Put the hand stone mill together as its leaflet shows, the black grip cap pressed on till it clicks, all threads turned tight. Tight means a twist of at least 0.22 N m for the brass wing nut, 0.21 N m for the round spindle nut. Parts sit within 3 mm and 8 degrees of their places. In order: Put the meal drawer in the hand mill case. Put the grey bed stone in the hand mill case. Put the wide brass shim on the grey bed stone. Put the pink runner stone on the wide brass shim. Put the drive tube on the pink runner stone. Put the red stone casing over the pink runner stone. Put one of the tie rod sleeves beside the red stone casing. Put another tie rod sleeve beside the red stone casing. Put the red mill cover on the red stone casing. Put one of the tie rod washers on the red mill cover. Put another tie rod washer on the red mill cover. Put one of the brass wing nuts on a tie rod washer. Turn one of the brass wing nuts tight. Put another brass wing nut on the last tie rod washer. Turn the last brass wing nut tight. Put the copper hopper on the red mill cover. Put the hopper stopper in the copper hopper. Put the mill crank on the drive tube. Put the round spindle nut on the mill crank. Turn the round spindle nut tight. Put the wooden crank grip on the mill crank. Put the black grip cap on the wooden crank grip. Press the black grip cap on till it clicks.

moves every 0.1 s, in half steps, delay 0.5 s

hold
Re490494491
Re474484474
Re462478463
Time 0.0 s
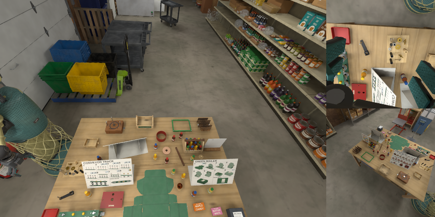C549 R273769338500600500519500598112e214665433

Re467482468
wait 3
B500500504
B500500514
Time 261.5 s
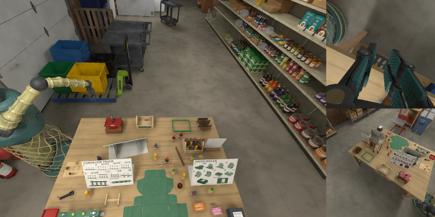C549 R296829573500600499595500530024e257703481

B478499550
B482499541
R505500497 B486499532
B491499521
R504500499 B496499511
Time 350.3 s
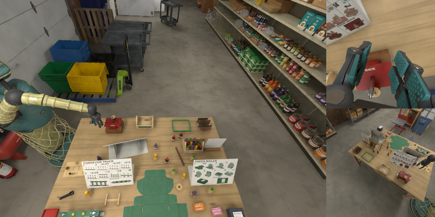C549 R357800449500600500412500547043e249693430

R460498369500518500500
R458500369500518500500
R458506369498518501500
R460508369498518501500
R461514374500518500500
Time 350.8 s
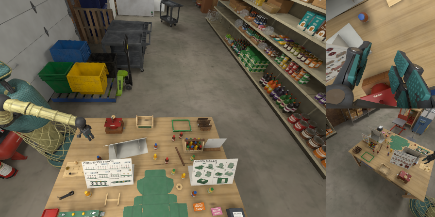C549 R345801410500600500422500563043e237687408

R461520374500518500500
R461530374498518499500
R462542376498516499500
R463554383498516501500e490540437
R463566389498516501500e497546439
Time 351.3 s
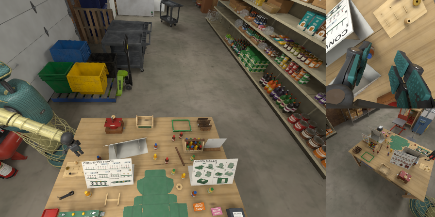C549 R334802374500600501434499575043e229689391

R469582399498514499500e506552446
R472598410498512499500
R478612428500510500500
R482622443498508499500
R487626463498506499500
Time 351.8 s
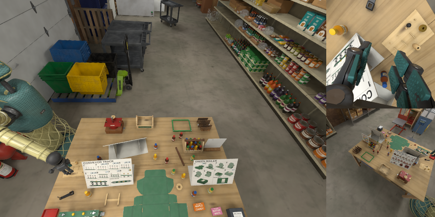C549 R324813341500600501447499585043e225698374

R491620479
R496592491
R500560500
R501528504
hold
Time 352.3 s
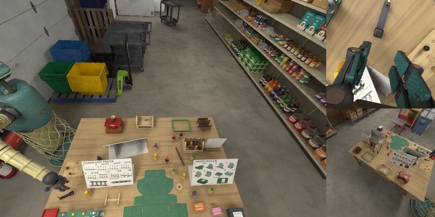C549 R318839321499600501455499589043e229712364

hold
hold
R499500502500502500500
hold
R496502501
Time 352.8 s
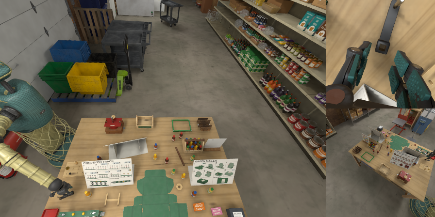C549 R317861317500600500457499590043e235726360

R490510499
R488526499500498500500
R492546500
R498556501
R501554502
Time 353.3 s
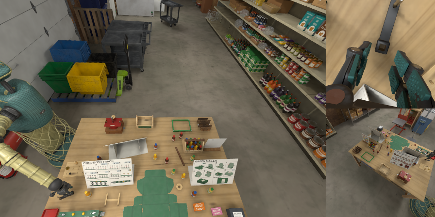C549 R316861318500600500457500590043e235725360

R499544502
R498530501
R499514502
R499504502
hold
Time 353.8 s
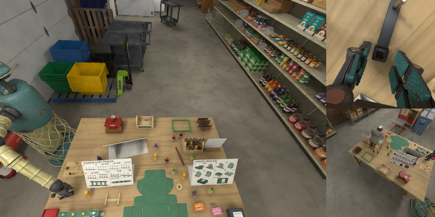C549 R315870317499600501457499590043e237731358

R500498500498500499473
hold
hold
hold
hold
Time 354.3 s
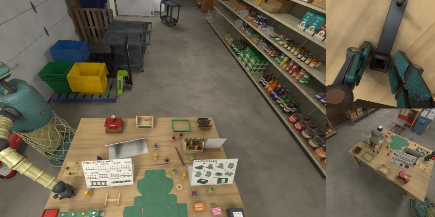C549 R315877317499600501457499590043e239736357

hold
hold
R499498502
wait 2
R499476502
R499452504
R500422506
R501398511
R508378519502502501500
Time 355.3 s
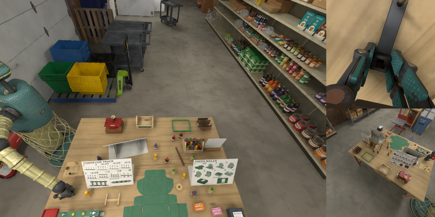C549 R315877317500600500457500590029e239735358

R511370530
R513370543499502502500
R518376557499504502500
R525384571499506502500
R529394584499506502500
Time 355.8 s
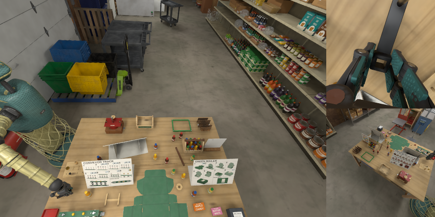C549 R315859319500600500457500590029e233720361

R533406596500506500500
R536418605502506501500
R538430614502506501500
R541442618501508502500
R542454623500508500500
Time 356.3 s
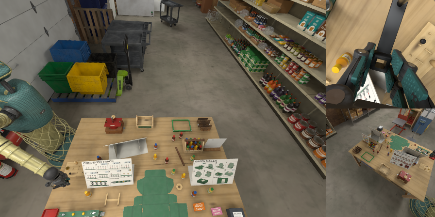C549 R319829331500600500460500592029e228703371

R541462625500508500500
R541470625500508500500
R543476627502508501500
R545484628502508501500
R545488628500510500500
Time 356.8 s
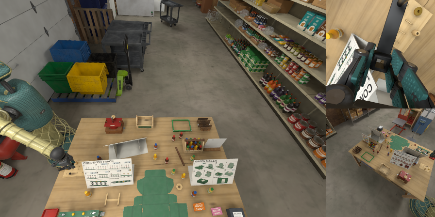C549 R328809359500600500466500594029e230690390

R542494629500510500500
R542496629500508500500
R543498627500508500500
R543500627501508498500
R543502627501508498500
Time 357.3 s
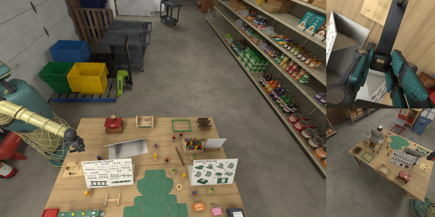C549 R340801392500600500473500596029e237685412

R543498627502508501500
R542498629502508501500
R545500628501510498500
R543500627501510498500
R542502629500508500500e531542546
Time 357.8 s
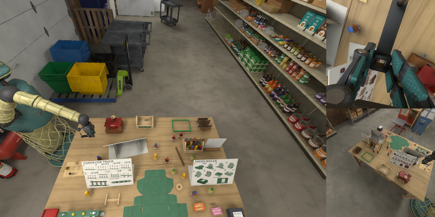C549 R352801431500600499482501598029e246689439

R543506627500508500500e538550520
R543514619502508499500e542556513
R535528600502506499500e540556515
R525542579501504498500e536554512
R514548547501504498500e528544495
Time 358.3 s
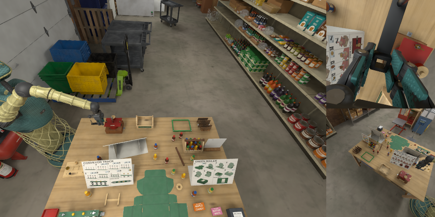C549 R364801466500600499491501600029e255698458

R506544518e519528491
R502524501
R499508498
hold
hold
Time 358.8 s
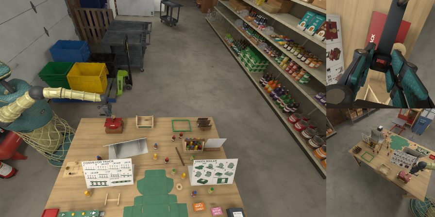C549 R373806492500600499496501600029e263710462

hold
hold
hold
R501500498
hold
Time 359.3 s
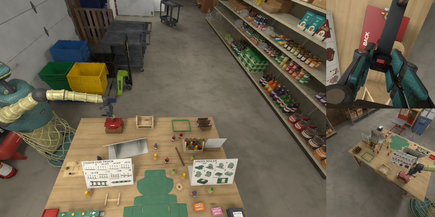C549 R374813494501600500497500600029e266714460

hold
hold
hold
R498510499
R498522499501500498500
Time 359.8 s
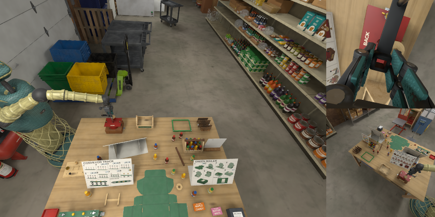C549 R374813494500600500497500600029e266714460

R498524499
R500518500
R499510502
hold
hold
R498498499
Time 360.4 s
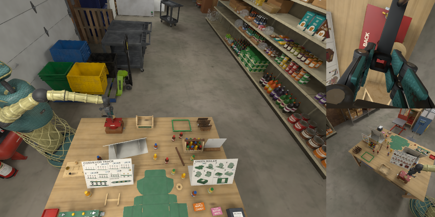C549 R374816493501600500497500600029e266715460

hold
R500502500500502500500
R500504500
R500506500
R498506499
R498506501
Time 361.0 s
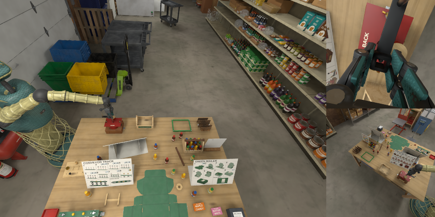C549 R374818494501600500497500600029e266716460

R499506502
R500506500
R500506500
R498508499
R498506499
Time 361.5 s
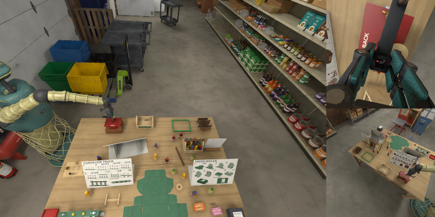C549 R374819493501600500498500600029e267716460

R500504500
hold
hold
hold
hold
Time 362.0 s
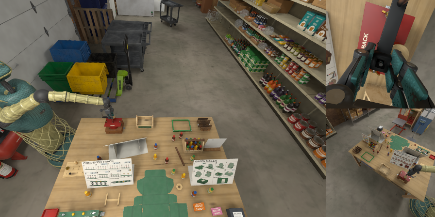C549 R374821494501600500498500600029e267717461

hold
R498498501
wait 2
R499508502
R499516502
R498518499
R498514499500500500514
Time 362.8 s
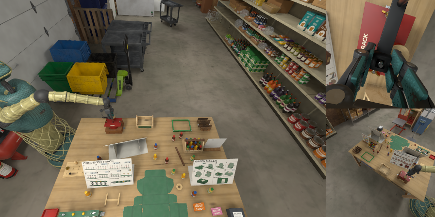C549 R374822494502600500498500600029e267717461

hold
hold
hold
hold
hold
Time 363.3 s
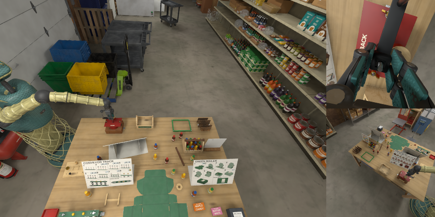C549 R374825494501600500498500600030e268718461

R500500500500500500473
hold
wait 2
R500498500501484498500
R500498500500454500500
R500498500498434499500
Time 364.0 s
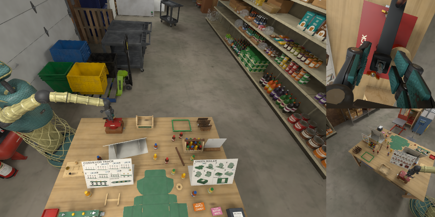C549 R373825494501600500498500600039e268719461

R500500500498426499500
R500500500500426500500
R500498500500428500500
R500498500500444500514
R500498500500472500500
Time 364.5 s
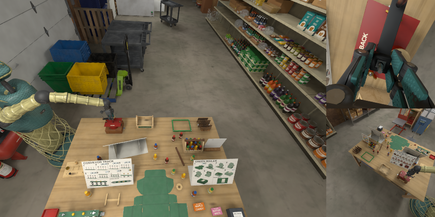C549 R374825494502600500476500597029e269719458

hold
hold
R500502500
hold
hold
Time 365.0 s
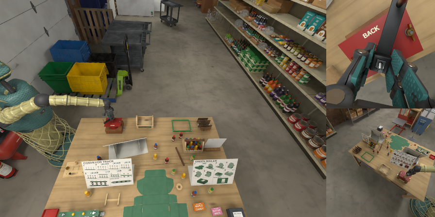C549 R374825493502600500425502567039e270721451

hold
R500476500
R500450500
R500426500
R498420499e484470492
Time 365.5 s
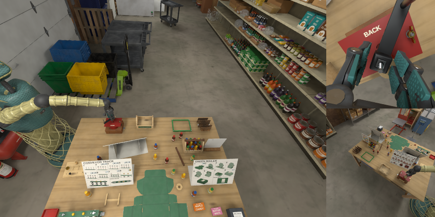C549 R374826493502600500425502566044e270721451

R495428495
R490446485500498500500
R473468462500492500500
R452486438499488502503
R436506415499484502500
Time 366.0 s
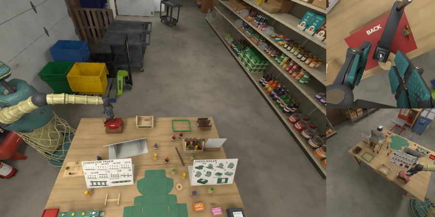C549 R374812493502600500425502566044e267716451

R429520401499482502500
R426524398499480502500
R424526397499480502500e455466403
R423526399501482502500
R424526397501482502500
